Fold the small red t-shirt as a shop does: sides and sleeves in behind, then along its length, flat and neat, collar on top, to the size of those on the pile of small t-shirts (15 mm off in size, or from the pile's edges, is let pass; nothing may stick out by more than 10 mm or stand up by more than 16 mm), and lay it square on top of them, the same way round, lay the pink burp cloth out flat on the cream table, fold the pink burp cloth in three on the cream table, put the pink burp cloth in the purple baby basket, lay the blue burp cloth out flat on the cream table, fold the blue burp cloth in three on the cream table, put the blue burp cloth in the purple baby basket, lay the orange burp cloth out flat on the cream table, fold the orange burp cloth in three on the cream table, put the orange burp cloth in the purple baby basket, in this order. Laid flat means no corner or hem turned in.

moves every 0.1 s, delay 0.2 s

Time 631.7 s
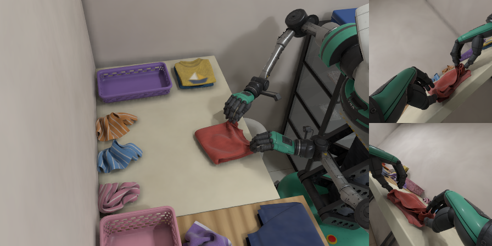C544 R552742503455564438462423448017t515531625i521563626m504563626r488564622l472566609e626691606 L567743470422562511561579491016t515469624i521438625m504438625r488437621l473435609e634715380

R508498509502500499500 L513498498
R507498507e503487503 L511499499
Re498492500
L500500500
hold
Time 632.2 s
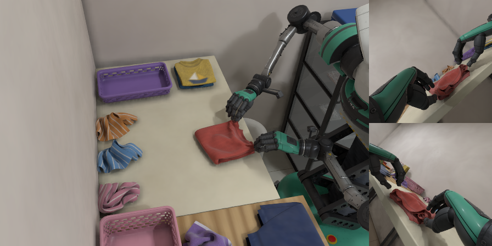C544 R554742506455566439461425447019t515530625i521564625m504564626r488564622l472566609e627687607 L571742470422562511561579491017t515469624i521438625m504437625r488437622l473435609e636716379

hold
Re497497500
hold
hold
hold
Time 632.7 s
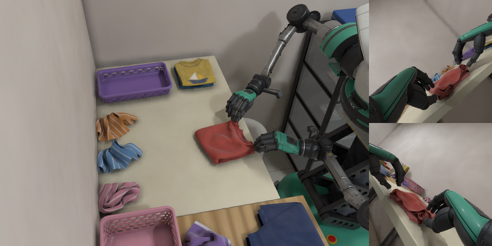C544 R554742506455566439461425447019t515530625i521564625m504564626r488564622l472566609e626686607 L570743470422562511561579491017t515469624i521438625m504437625r488437622l473435609e636716379

Re497497500
hold
R499498500499500500500
Re496498499
hold
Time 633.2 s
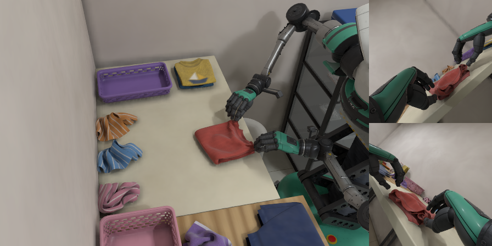C544 R554742506455566439461425447019t515530625i521564625m504564626r488564622l472566609e626685607 L570742470422562511561579491017t515469624i521438625m504437625r488437622l473435609e636716379

hold
Re496496500
R500500499
R500498499t500499500i500501500m500501500r500501500 Lt500501500i500499500m500499500r500499500l500499500
R505500504501500499500 L506498499
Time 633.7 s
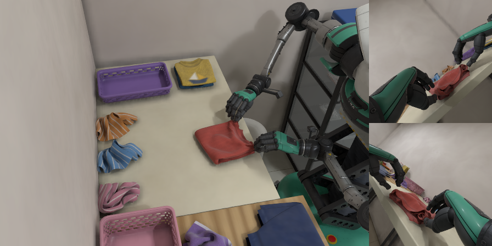C544 R554742506455566439461425447019t515530625i521564625m504564626r488564622l472566609e624683607 L570743470422562511561579491017t515469624i521438625m504437625r488437622l473435609e636716379

R508498509502500499500l500501500 L513497498t500502500i500498500e503498496
R507497507i500501500m500501500r500501500 L513496496500500499500i500499500
L509495495
L504497496500500499500
hold
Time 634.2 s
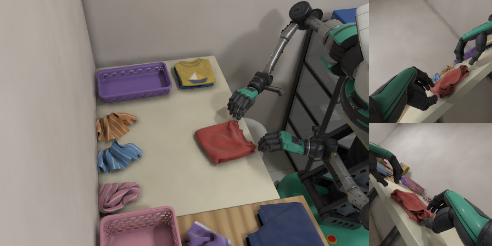C544 R557741509456567440461426446021t514529625i521565625m504565626r488565622l472567609e629683608 L575741469423562511562578491020t515471624i521436625m504436625r488436622l473434609e637715378

hold
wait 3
R500500501
R500500501500501499500
hold
R501499500500500500500
